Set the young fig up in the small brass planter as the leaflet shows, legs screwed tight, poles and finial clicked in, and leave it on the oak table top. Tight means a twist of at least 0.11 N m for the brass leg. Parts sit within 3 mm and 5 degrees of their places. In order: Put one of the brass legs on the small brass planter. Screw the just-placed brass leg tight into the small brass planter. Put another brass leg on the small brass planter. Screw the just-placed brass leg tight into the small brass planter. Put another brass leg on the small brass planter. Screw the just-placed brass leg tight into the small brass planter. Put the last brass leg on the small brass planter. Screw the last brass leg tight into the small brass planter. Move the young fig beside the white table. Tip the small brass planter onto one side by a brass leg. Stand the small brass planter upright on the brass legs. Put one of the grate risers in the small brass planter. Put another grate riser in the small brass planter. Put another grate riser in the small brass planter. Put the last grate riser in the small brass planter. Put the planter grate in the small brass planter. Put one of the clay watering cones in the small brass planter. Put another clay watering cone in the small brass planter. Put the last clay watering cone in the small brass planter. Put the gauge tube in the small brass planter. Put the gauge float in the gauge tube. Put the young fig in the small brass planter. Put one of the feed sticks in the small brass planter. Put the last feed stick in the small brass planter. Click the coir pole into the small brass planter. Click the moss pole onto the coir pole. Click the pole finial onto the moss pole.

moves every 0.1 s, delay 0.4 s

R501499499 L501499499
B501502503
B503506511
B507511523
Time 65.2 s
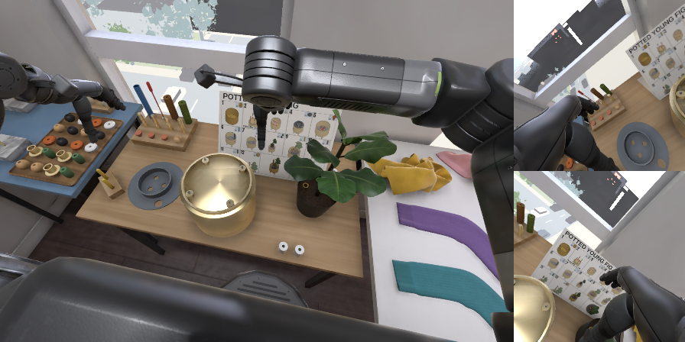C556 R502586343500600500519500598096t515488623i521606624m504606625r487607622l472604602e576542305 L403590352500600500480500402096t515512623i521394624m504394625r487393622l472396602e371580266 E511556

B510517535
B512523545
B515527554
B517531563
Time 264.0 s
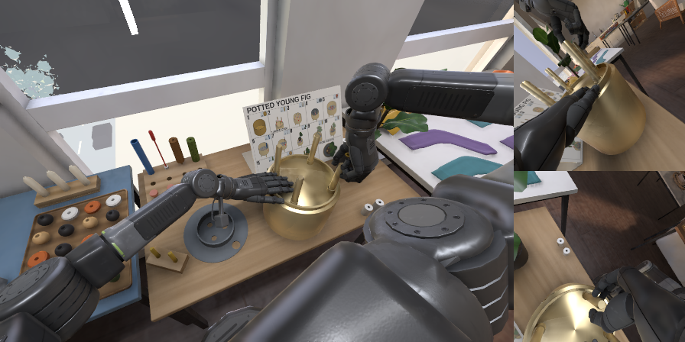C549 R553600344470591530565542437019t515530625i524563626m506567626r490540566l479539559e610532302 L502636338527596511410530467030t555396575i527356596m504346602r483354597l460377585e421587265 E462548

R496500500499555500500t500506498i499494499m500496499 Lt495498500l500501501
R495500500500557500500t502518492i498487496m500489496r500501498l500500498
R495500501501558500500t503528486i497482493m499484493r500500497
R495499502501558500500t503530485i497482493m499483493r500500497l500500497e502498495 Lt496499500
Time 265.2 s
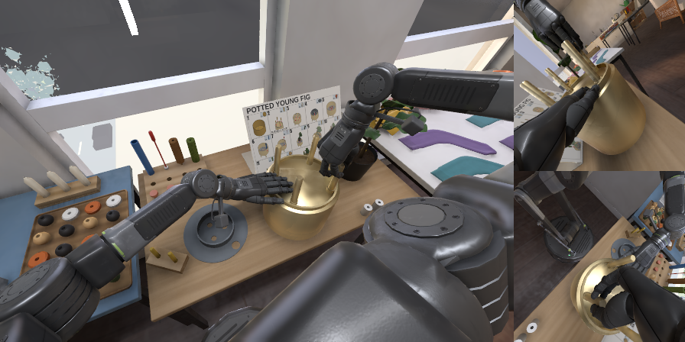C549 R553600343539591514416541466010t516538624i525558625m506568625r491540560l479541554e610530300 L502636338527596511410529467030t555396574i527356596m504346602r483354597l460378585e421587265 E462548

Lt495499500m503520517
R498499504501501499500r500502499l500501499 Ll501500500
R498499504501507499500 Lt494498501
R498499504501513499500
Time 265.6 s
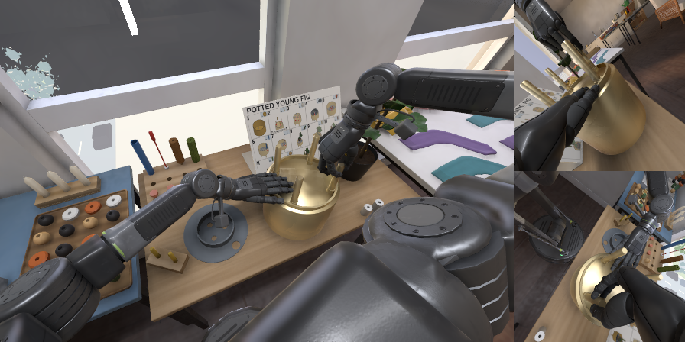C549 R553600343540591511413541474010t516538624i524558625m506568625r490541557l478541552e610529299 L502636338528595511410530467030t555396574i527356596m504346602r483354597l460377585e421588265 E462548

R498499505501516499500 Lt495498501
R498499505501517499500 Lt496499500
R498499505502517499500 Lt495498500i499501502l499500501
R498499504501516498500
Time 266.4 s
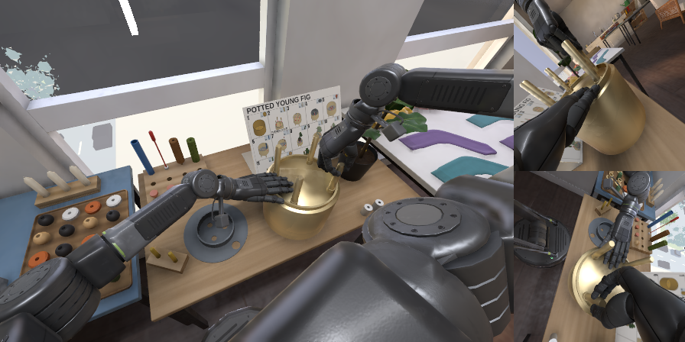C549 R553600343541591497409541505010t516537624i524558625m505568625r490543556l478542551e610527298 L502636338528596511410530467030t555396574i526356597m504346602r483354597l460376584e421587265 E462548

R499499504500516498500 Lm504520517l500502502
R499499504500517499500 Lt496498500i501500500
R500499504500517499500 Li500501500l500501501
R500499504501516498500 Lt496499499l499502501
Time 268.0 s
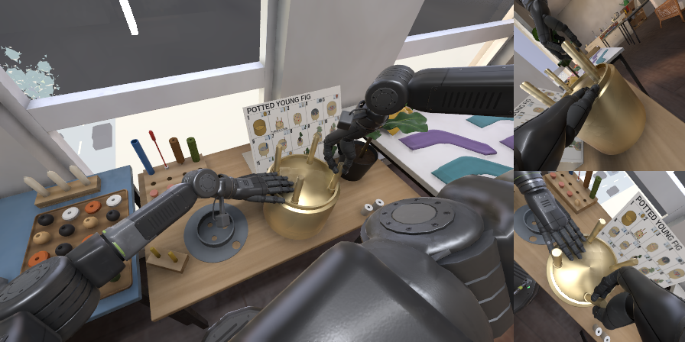C549 R552600343520591464453541578009t511537623i523554624m506568625r490543556l478542551e610521293 L502636338527596511410529467029t555395574i527356596m504347602r483354597l460375583e421587266 E462548

R502499503500506497500 Lm504518516l499498495
R499500501500500500500t513530485i499495498m498480492 Lt497500501l499498494
Lm504518516l499497494
R499500501499498499500 Lt496500501l499498494
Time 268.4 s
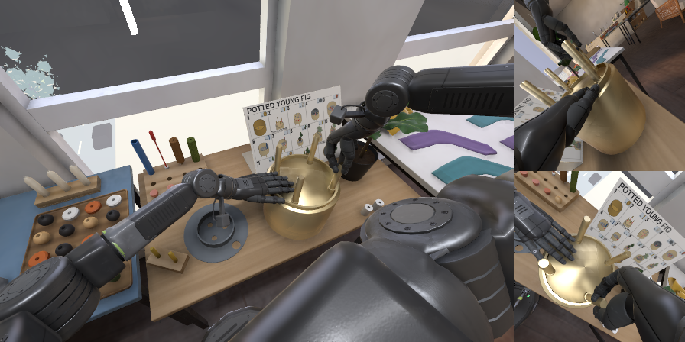C549 R552600343513591461467541585008t510537623i523553623m507569625r490543556l478542551e610520293 L502636338527596511410529467030t555396574i527356596m505346602r483354597l459374581e422587266 E462548

Rt514530485 Lm504519516l501501501
Lt495499501l501502504
Rt511526488i499497499m499483493 Lt496499501m503519517r499499499l501502503
Rt495506498i499498500m501494498 L496509498r499500500l501501502
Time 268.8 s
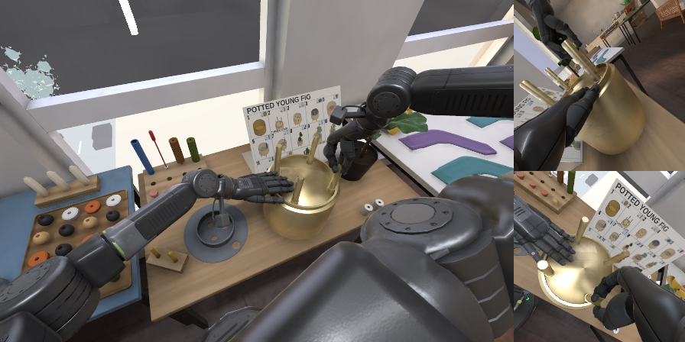C549 R552600343512592462467540586008t511538623i523553623m506568625r490543556l478542551e610520292 L502636338527596511410529467031t556396574i527356596m505346601r483354597l458372579e421587266 E462548

Rt491491503i500498499m501503501 L496507498
R502500499t491490503i500498499m501504501 L497501498t495499501i500501500m502520517r500500499l500502502
R502500500t491492501i500500499m500505500 L497493498i500501501
R501494500t493496500i500503500m500504500 L493485497t495498500m502519516r501501501l500502502
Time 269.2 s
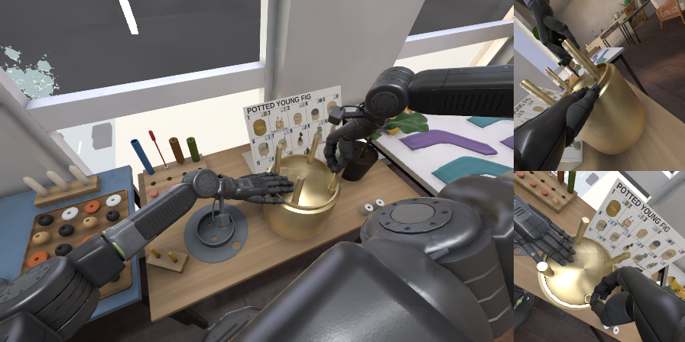C549 R551600343512592462467540585000t522545621i523556624m505565624r490543556l478542551e610520292 L502636337527596511410529467031t556396574i527355596m505346601r482353596l460375582e421587265 E462548

R500486500t496495499i500506500m500505500 L486481494t500499500m502517513
R496478502502495500500t499488500i501514501m500507500r500498503l500500503 L473483484t504500499m500513510l500498497
R491474504504489501500t502489500i500515501m500504500r500498506l501498505 L461487473m499506504l500498497e459490482
R479473505507479503500t503493501i500510502m500500501r500499504l501497504 L456488461t500500499m498490493e451491472
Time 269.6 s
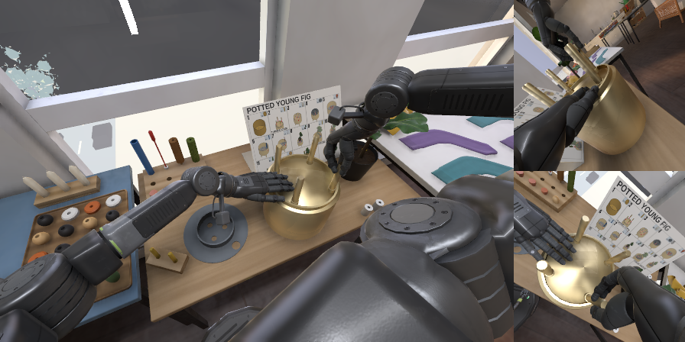C549 R552600342513591461467541585012t514535624i524555623m506570625r490543556l478542551e610520292 L502633337525596510410527467026t552396575i526356596m506353608r482354596l460378587e420585266 E462548

R466474505510469506500i499502501m500497501r500500502l501498504 L458488452t502501500m499488490e451491465
R461474494512462509500m500496500r500500502l500499503 L465484447t501501500m499487489e454489462
R465473479512459512500t501501500m500496500l500500502 L474479445m499490491e459486463
R480473467510461514500i500499500m500497500r500500502l500500502 L484475445m500495494e466485466
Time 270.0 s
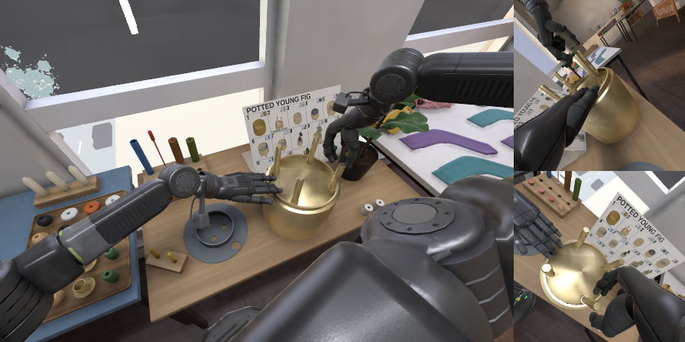C549 R548590344516594469453535581035t513523624i524572625m506576625r490541561l479540556e610520291 L488626327523597509409524466021t554395574i526356597m506362616r483355598l461380589e403580258 E462548

R494474462508464514500r500500502 L492473446m500498497e472483470
R504481470505474511500r500500502 L498478458e481486479
R506490481502484507500r500500502 L500486473e490491488
R504496492500493503500 L500494488e496496495
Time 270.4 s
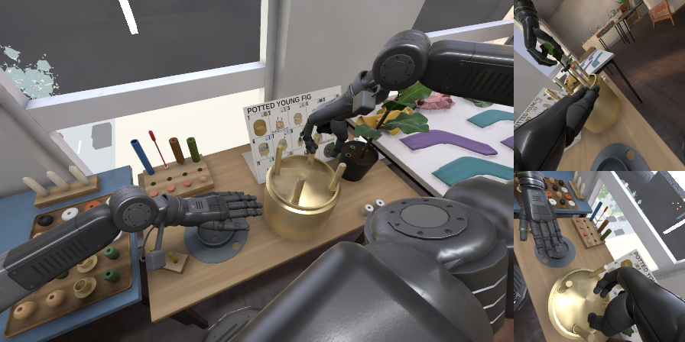C549 R535580338512599494412514546032t515523624i523570625m506571625r490541563l478539559e614526287 L477618304523597509409524466030t555396574i526356597m505347603r483355598l461380589e386575242 E462548

R501499499 L499498497
hold
hold
hold
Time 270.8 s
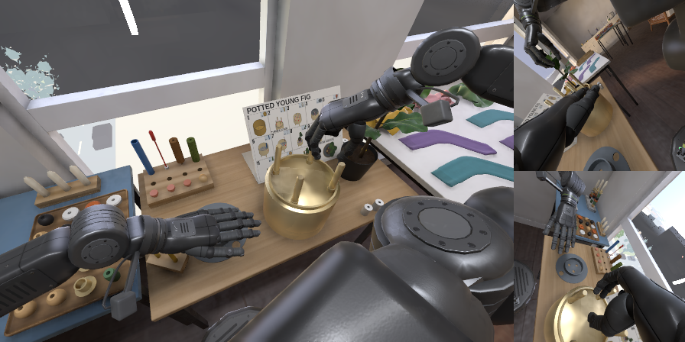C549 R536574330501600501402501522032t515523624i523570625m506571625r490541565l478539559e617531277 L476612293522597509409524466030t555396574i526356597m505347602r483355598l461380589e380571237 E462548

hold
hold
R499499499
hold
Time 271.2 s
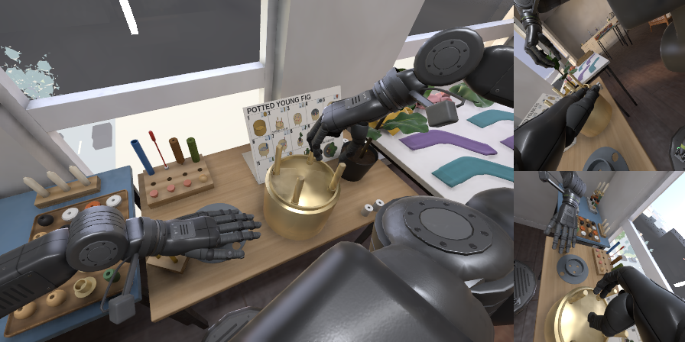C549 R536575330502600501402501522032t515523624i523570625m506571625r490541566l478539559e617531277 L476612292522597508409524466030t555396574i526356597m505347602r483355598l461380589e380571236 E462548

R498499499
hold
hold
hold
B500499500
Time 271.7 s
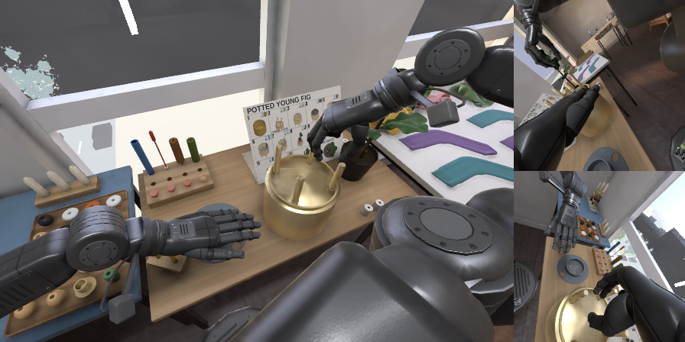C549 R537575330502600501402501522032t515523624i523570625m506571625r490541566l478539559e617531276 L476612292522597508409524466030t555396574i526356597m505347602r483355598l461380588e380571236 E462548

B498494498
B496487495
L501500501l499498497 B494479491
B492471488
B490464485
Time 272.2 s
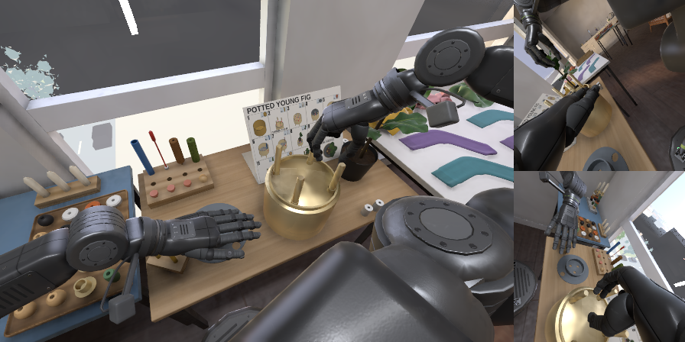C549 R536575330502600501402501522032t515523624i523570625m506571625r490541566l478539559e618531277 L476612292523597508409524466030t555396574i526356597m505347602r483355598l461379588e381571237 E462548

B488457483
B487452481
B485449479
B484446477
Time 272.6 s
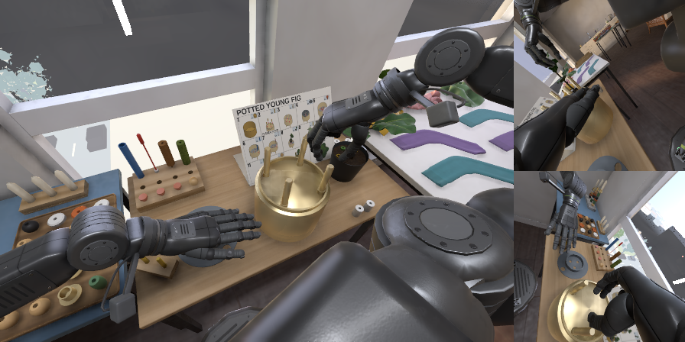C549 R537574330502600501402502522032t515523624i523570625m506571625r490541566l478539559e621531277 L477612292523597508409524466030t555396574i526356597m505347602r483355598l461380588e383571238 E462548

B483442476
B483440476
B483441476
B483441476
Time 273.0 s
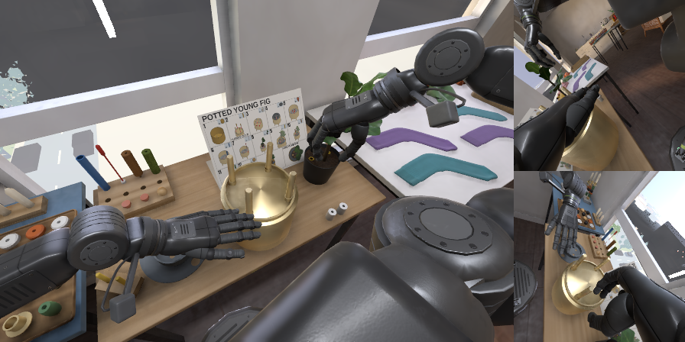C549 R537575330502600501402501522032t515523624i523570625m506571625r490541566l478539559e617531276 L476612292523597508409524466030t555396574i526356597m505347602r483355598l461380588e380571236 E462548

B483444477
B484447478
B486451480
B487455482
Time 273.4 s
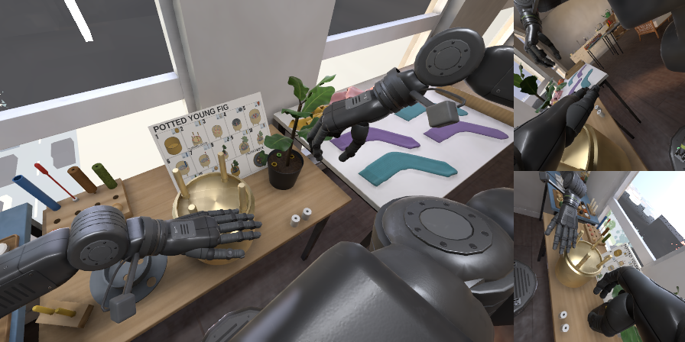C549 R536575330501600500402501522032t515523624i523570625m506571625r490541566l478539559e620531276 L476612292522597508409524466030t555396574i526356597m505347602r483355598l461380588e383571238 E462548

B489461484
B491468486
B493475490
B495482493
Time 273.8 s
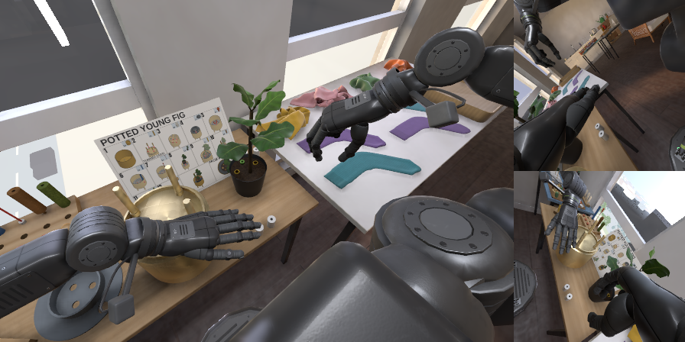C549 R536575330501600501402501522032t515523624i523570625m506571625r490541566l478539559e619531277 L476612292522597508409524466030t555396574i526356597m505347602r483355598l461379588e382571237 E462548

B497490496
hold
hold
hold
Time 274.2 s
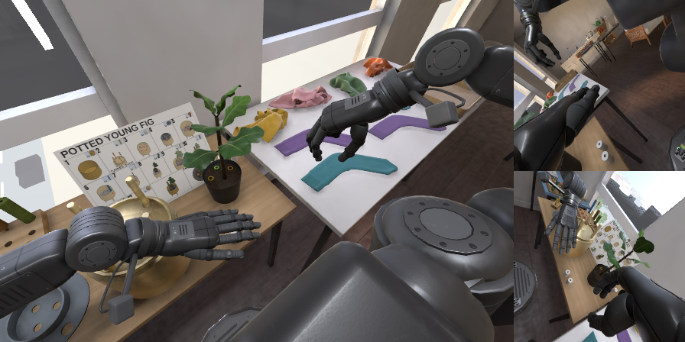C549 R536575330501600501402501522032t515523624i523570625m506571625r490541566l478539559e617531276 L475612292522597508409524466030t555396574i526356597m505347602r483355598l461379588e380571236 E462548

hold
hold
hold
hold
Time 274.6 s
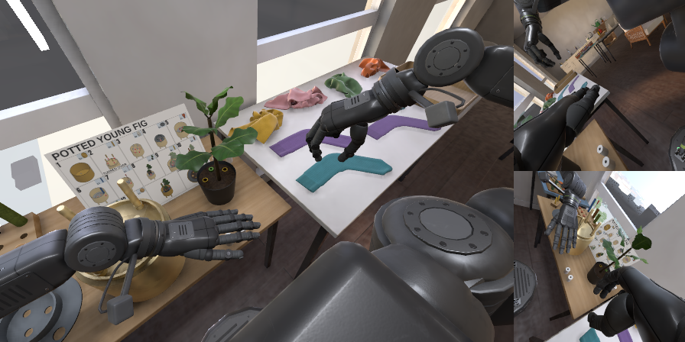C549 R536574330502600501402501522032t515523624i523570625m506571625r490541566l478539559e617531277 L476612292523597508409524466030t555396574i526356597m505347602r483355598l461379588e380571236 E462548

hold
E501500
E516499
E544498
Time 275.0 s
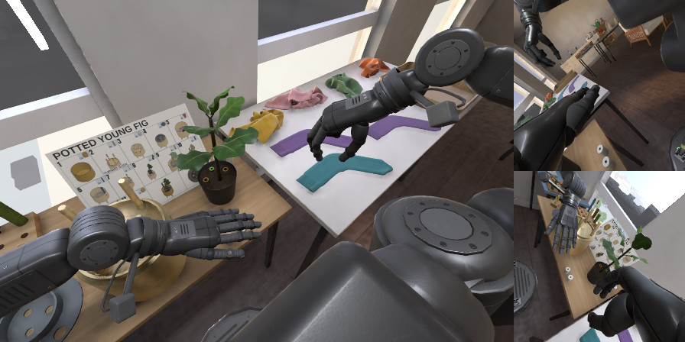C549 R536575330501600500402501522032t515523624i523570625m506571625r490541566l478539559e617531276 L476612292522597508409524466030t555396574i526356597m505347602r483355598l460379588e380571236 E462548

E578497
E605495
E617495
E612495
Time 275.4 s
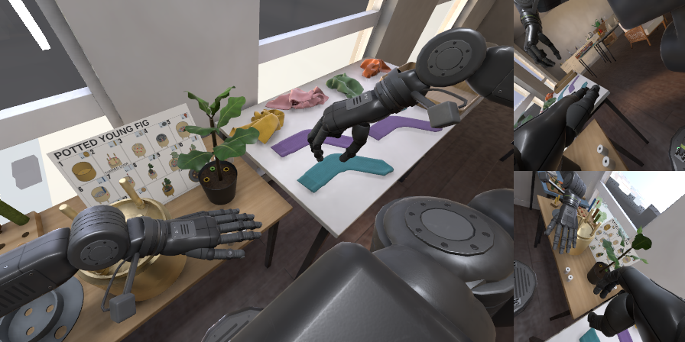C549 R538575329502600501403501523032t515523624i523570625m506571625r490541566l478539559e618531275 L477612293523597508408524468030t555396574i526356597m505347602r483355598l460379588e380571238 E463548

E589496
E554497
hold
Ll500498497
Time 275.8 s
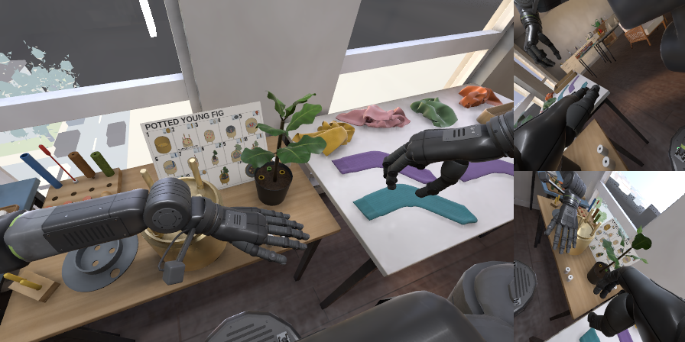C549 R572575306502600500419501558032t515523624i523570625m506571625r490541566l478539559e626532225 L502613295524597499403524505030t555396574i526356597m505347602r483355598l460379588e392571281 E485547

hold
hold
hold
hold
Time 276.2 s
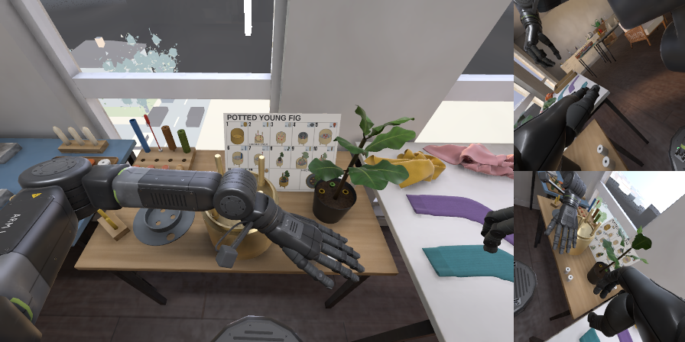C548 R592575279502600499440501580032t515523624i523570625m506571625r490541566l478539559e618532186 L522613290522597491409524534030t555396574i526356597m505347602r483355598l460379587e412572310 E503546

hold
L500498499498499499500
L502494497493497497500e497500499
L503487494487493494500e493500497
L505480493481489491500e488499496
L506473493475485488500e485502493
L506467498470482486500e482503491
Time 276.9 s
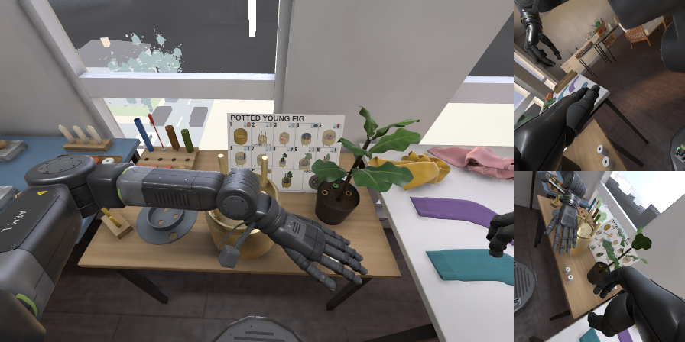C548 R592575279502600499440501580032t515523624i523570625m506571625r490541566l478539559e618532185 L522613289523597491409524534030t555396574i526356597m505347602r483355598l461379588e412572310 E503546

L504462505465478484500e480502489
L502460516463475484500e479500489
L498460527461472484500e478501487
L492463537460471484500e478502486
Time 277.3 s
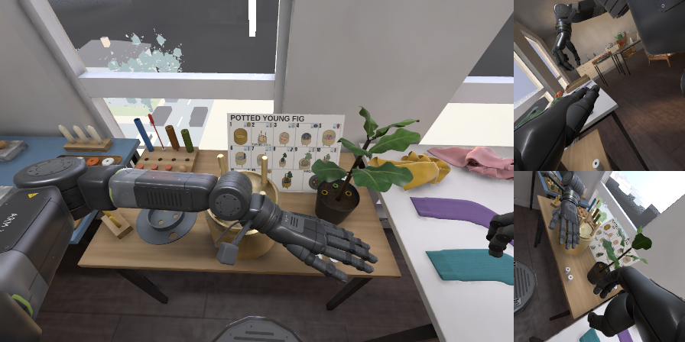C548 R592575279502600499440501580032t515523624i523570625m506571625r490541566l478539559e618532185 L525603285540586467410544506030t555396574i526356597m505347602r483355598l461379588e406572307 E503546

L486470545460470484500e478502485
L480480549463470486500e480501485
L476488549467471488500
L473495545471474490500
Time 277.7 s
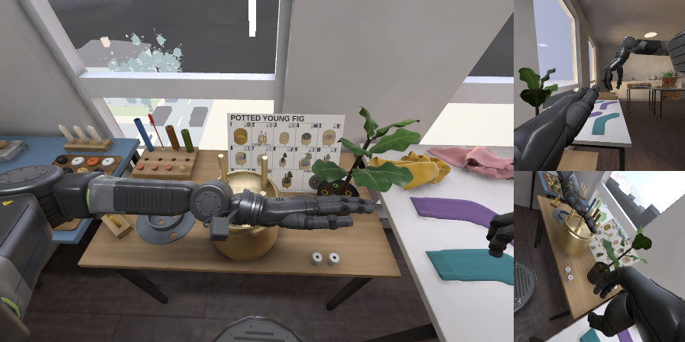C548 R592575279502600499440501580032t515523624i523570625m506571625r490541566l478539559e618532185 L527585292572550451430550449030t555396574i526356597m505347602r483355598l461379588e397572302 E503546

L474501539476478491500
L477504529482482493500
L483504520488487496500
L491502511494494498500
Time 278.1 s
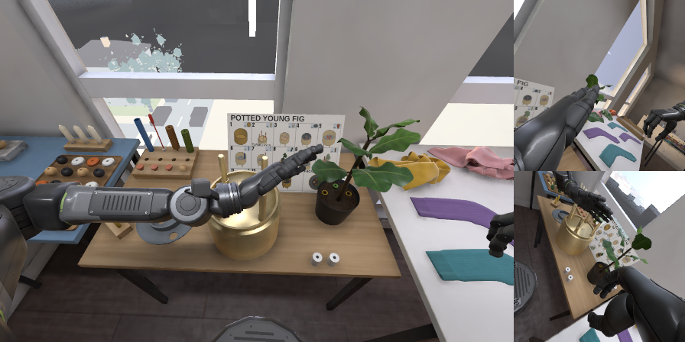C548 R592575279502600500440501580032t515523624i523570625m506571625r490541566l478539559e618532185 L520576313595513471469522408030t555396574i526356597m505347602r483355598l461379587e389571296 E503546

L497500505498498499500
Ll499498497
hold
hold
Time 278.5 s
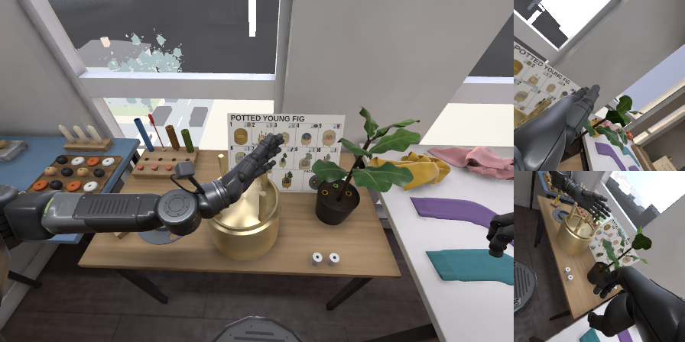C548 R592575279502600499440501580032t515523624i523570625m506571625r490541566l478539559e618532185 L512577324600501491491502400030t555396574i526356597m505347602r483355598l461379587e386572294 E503546

Rt500499500i500501500
Rt500493502i500508502m500504501r500499503
Rt500482502i499521502m500515502r500497518l501498510
Rt500472500i498526500m499521502r497518546l500505533
Rt501473497i498522497m498524500r496557551l496534547
Ri499515497m498520498r497561533l491562531
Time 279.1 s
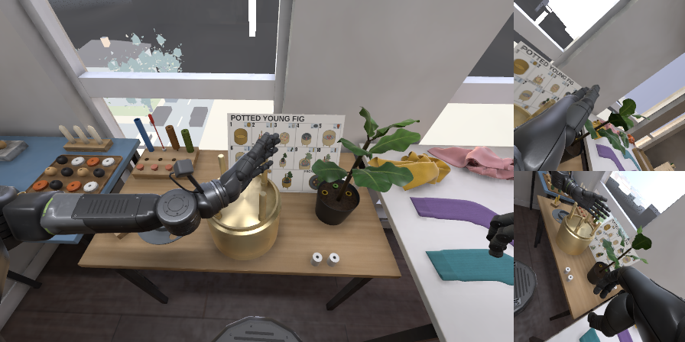C548 R592575279502600499440501580032t515523624i523570625m506571625r490541566l478539559e618532185 L512577325600500493493500400030t555396574i526356597m505347602r483355598l460379588e386572293 E503546

Ri499508498m499514498r500545507l493553508
Rt500497499r501518498l499526495
Rr501508498l501510495
R499500501t500507501i500497501m500498499r500500499l500497501
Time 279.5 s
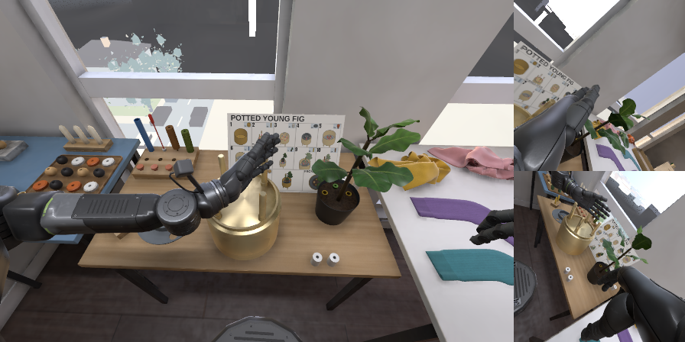C548 R592575279502600499440501580084t515496625i522598626m505593628r487560615l478546597e618532185 L512577325600500493493500400030t555396574i526356597m505347602r483355598l460379588e386572293 E503546

R497503503t500513501i500492501m500492499r500492500l500489504
R495509507t500516501i500489501m500489500r500488500l500492504
R490521513t500513500i500488500m500487500r500488500l500494502
R486533518t500513500i500489500m500487500r500489500l500491501
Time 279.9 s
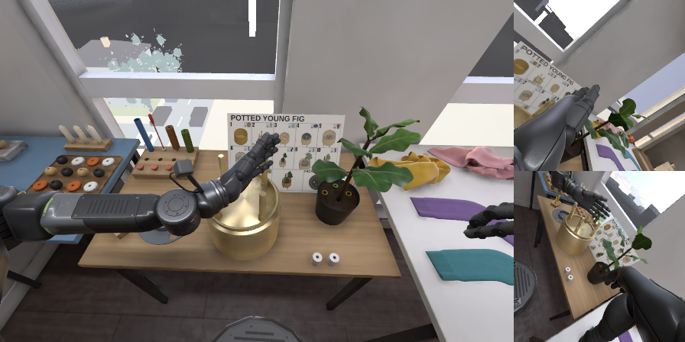C548 R592575279502600499440501580096t515488623i521606624m504606626r487606622l473600605e618532185 L512577325600500493493500400030t555396574i526356597m505347602r483355598l460379587e386572293 E503546

R482542522t500514500i500489500m500488500r500488500l500487500
R480546525t500507500i500489500m500488500r500488500
R478548526t500504500i500489500m500488500r500489500l500497500
R477549526501500498500t500502500i500495500m500495500r500495500l500499500
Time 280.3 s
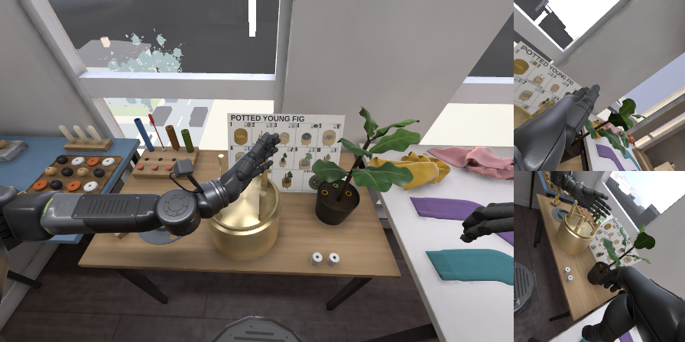C548 R590580281502600499440501580074t515505624i521593626m504594625r487593622l472590609e620532189 L512577325600500493493500400030t555396574i526356597m505347602r483355598l460379587e386572294 E503546

R477548527504501495500t500502500i500496500m500496500r500496500
R475546528507500493500m500499500r500498500
R475541528509499489500t500510499i500493499m500496500
R475537527511498486500t500502500i500498500m500499500
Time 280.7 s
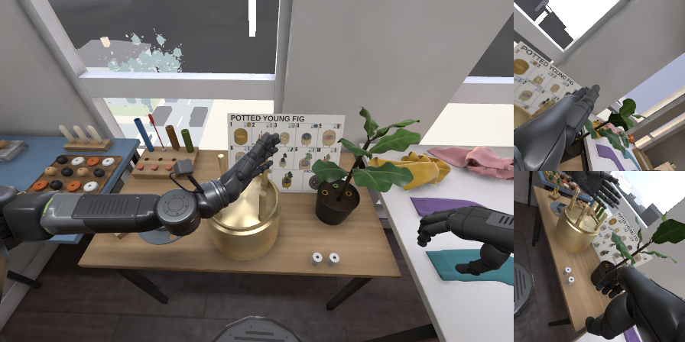C548 R583599291501600499440502580047t515516624i521579626m504578625r487578622l472577609e628533204 L512577325600500493493500400030t555396574i526356597m505347602r483355598l460379587e386572293 E503546

R474535530515496483500i500501500
R472534535519493479500m500501500
R469529541522494474500t500498500e476565561
R468521545525498471500e464568562
